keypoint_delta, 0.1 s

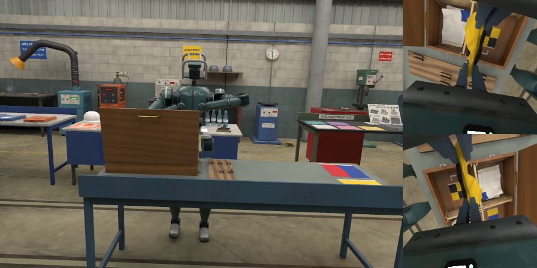R -107 452 2139, 14 96 -25, 0 -25 -97, 4. L -14 449 2135, -14 95 -26, 1 27 96, 11. Base. Camera 663, 1 20 98, 100 -3 0

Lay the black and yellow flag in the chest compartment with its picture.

R499500500501501504501499496 L500500500500498496500501504 B500486500
